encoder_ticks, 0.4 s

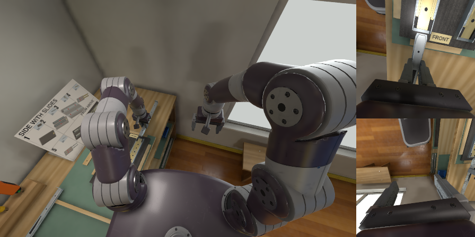R joints -24 10 8 122 0 40 24, 345 -61 332, 0 0 -100, 0 100 0, 94. L joints 15 42 44 69 -1 24 -21, 459 295 83, 0 1 -100, 13 99 1, 19. Torso joints 803. Base. Camera 13 11 886, 55 8 -83, 15 -99 0
1772,2163,2141,3436,2047,2501,2325,94,2215,2526,2551,2836,2037,2326,1805,19,803,0,0,2048

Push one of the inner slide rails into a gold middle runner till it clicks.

1772,2163,2141,3436,2047,2501,2324,94,2215,2561,2550,2812,2052,2311,1791,13,803,0,0,2048
